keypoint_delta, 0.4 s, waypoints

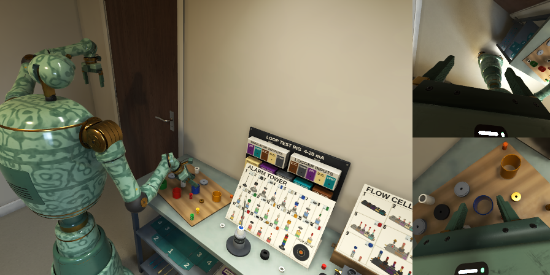R -29 861 1111, 64 75 19, 30 -1 -95, 64. L -650 436 1466, 0 100 0, 92 0 -40, 110. Base. Camera 943, 2 46 89, 100 -4 0

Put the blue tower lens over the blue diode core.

R509547502500500500501500500 L500500500
